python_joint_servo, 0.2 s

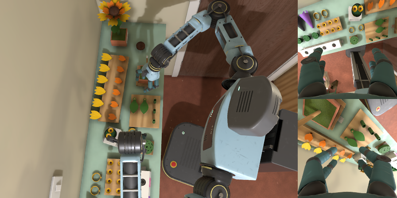R joints 80 62 -85 124 -100 66 101, 443 -140 184, 24 31 -92, -79 61 1, 51, tips 19 -32 132, 19 35 132, -19 35 132, -19 -35 132. L joints 106 56 -80 122 -69 104 -20, 367 184 337, 0 0 -100, 0 -100 0, 112, tips 19 66 131, 19 -66 131, -19 -66 131, -19 66 131. Torso joints 731. Base. Camera 288 254 1284, 9 -28 -95, -94 -33 0
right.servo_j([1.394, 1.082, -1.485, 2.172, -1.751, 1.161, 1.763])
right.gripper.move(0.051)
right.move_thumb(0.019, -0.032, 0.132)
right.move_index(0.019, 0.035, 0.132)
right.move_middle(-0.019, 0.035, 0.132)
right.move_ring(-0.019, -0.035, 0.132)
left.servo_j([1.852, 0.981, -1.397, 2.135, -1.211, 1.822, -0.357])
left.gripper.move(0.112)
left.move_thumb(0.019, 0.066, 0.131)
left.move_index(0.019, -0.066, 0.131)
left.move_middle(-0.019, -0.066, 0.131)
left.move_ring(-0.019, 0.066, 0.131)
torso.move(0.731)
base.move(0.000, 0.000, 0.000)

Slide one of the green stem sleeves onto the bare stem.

right.servo_j([1.228, 1.180, -1.523, 2.180, -1.655, 0.872, 1.239])
right.gripper.move(0.034)
right.move_thumb(0.019, -0.026, 0.131)
right.move_index(0.019, 0.023, 0.131)
right.move_middle(-0.019, 0.023, 0.131)
right.move_ring(-0.019, -0.023, 0.131)
left.servo_j([1.852, 0.980, -1.397, 2.134, -1.212, 1.823, -0.357])
